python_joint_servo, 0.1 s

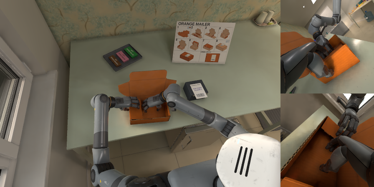R joints 35 23 -43 102 54 -71 -22, 526 46 1019, 5 0 -100, 20 98 1, 61, tips 17 9 124, 27 85 125, 6 87 125, -16 89 121. L joints 21 33 -3 92 97 -89 -75, 545 171 1057, 9 -45 -89, 10 89 -44, 53, tips 17 -15 124, 27 -85 125, 6 -84 124, -16 -85 121. Torso joints 810. Base. Camera 78 243 1938, 53 -14 -84, -23 -97 2
right.servo_j([0.607, 0.407, -0.746, 1.776, 0.937, -1.244, -0.382])
right.gripper.move(0.061)
right.move_thumb(0.017, 0.009, 0.124)
right.move_index(0.027, 0.085, 0.125)
right.move_middle(0.006, 0.087, 0.125)
right.move_ring(-0.016, 0.089, 0.121)
left.servo_j([0.373, 0.575, -0.059, 1.611, 1.694, -1.553, -1.304])
left.gripper.move(0.053)
left.move_thumb(0.017, -0.015, 0.124)
left.move_index(0.027, -0.085, 0.125)
left.move_middle(0.006, -0.084, 0.124)
left.move_ring(-0.016, -0.085, 0.121)
torso.move(0.810)
base.move(0.000, 0.000, 0.000)

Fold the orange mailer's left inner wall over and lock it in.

right.servo_j([0.603, 0.406, -0.751, 1.763, 0.939, -1.235, -0.393])
right.gripper.move(0.064)
right.move_thumb(0.017, 0.007, 0.124)
right.move_index(0.027, 0.087, 0.125)
right.move_middle(0.006, 0.088, 0.125)
left.servo_j([0.415, 0.601, -0.141, 1.627, 1.604, -1.559, -1.244])
left.gripper.move(0.049)
left.move_thumb(0.018, -0.018, 0.124)
left.move_index(0.027, -0.080, 0.125)
left.move_middle(0.006, -0.080, 0.124)
left.move_ring(-0.015, -0.079, 0.121)
